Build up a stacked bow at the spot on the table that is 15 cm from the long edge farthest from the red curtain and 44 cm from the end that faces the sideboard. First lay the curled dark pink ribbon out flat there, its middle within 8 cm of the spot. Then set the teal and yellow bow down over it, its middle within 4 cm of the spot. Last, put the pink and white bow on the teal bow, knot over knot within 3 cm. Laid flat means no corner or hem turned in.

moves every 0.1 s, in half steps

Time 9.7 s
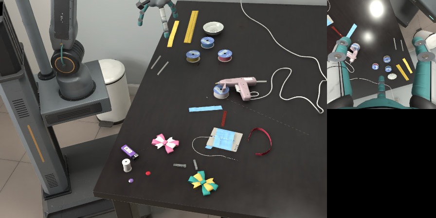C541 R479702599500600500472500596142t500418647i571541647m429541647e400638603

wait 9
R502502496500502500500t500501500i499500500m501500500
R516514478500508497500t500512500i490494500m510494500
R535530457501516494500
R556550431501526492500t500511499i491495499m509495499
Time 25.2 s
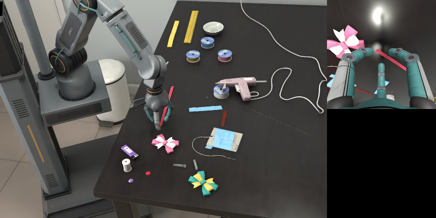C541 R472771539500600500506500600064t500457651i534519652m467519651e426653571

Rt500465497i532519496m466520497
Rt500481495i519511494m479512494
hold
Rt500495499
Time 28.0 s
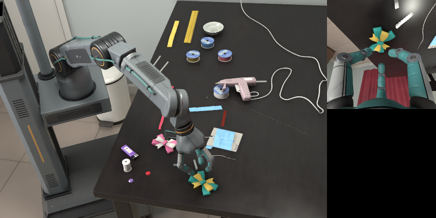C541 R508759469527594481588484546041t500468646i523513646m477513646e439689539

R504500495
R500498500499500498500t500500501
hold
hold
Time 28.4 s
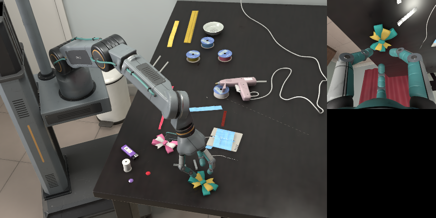C541 R508760468528594481588483545044t500469647i526515647m475515647e439690538

hold
R509520496
R517544490500502500500
R522562486
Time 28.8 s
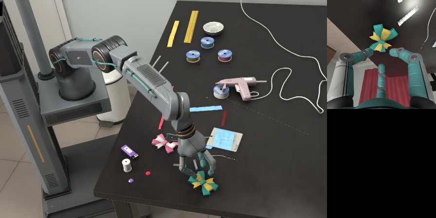C541 R509762467528594481588483545044t500469647i526515647m475515647e440692538

R518566487
R511556492
R505546496t500507500i495497500m505497500
R503530500t500513500i490494500m510494500
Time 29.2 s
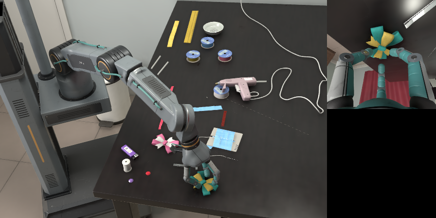C541 R512772466528594481588483544042t500471647i525515647m475514647e442700535

R501518502t500513500i490494500m510494500
Rt500502499i498499499m502499499
Rt500505497i494496497m505497497
Rt500505497i494495497m505497497
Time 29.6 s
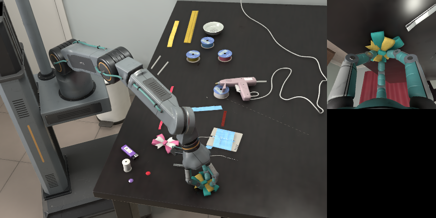C541 R512774466528594480588483544026t500479646i519512646m483510646e442701535

Rt500506498i493495498m506497498
hold
hold
hold
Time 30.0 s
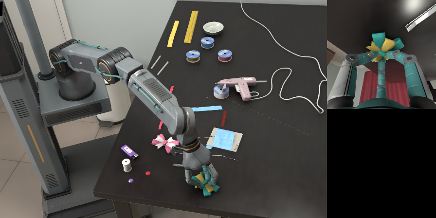C541 R512774466528594481588483544019t500481646i516512646m488507644e442701535

R500496500
R498476501
R497452502
R494430505t500503499i498495498m498501501
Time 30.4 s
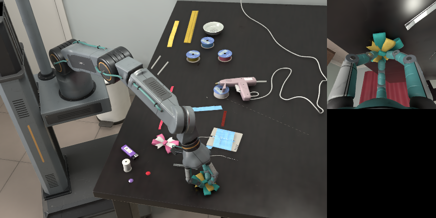C541 R512772466528594481588483544019t500481646i516512646m489507644e442700535

R492424509
R493440508
hold
hold
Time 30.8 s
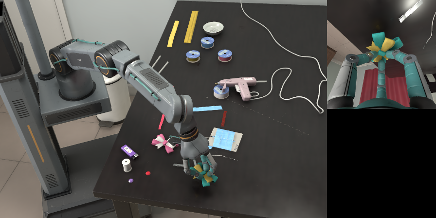C541 R511762466528594480588483544020t500481646i517511646m487508644e441695537

hold
hold
hold
R491494529500508500500
R479492560500518500500
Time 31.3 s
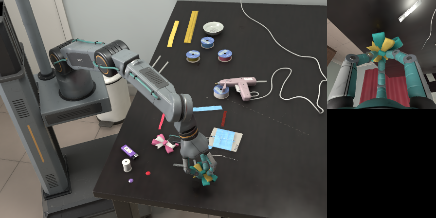C541 R511762467528594480588483543020t500481646i517511646m487508645e441694537

R468488598499528498500
R457488624500534500500
R451490640500536500500
R449496647500534500500
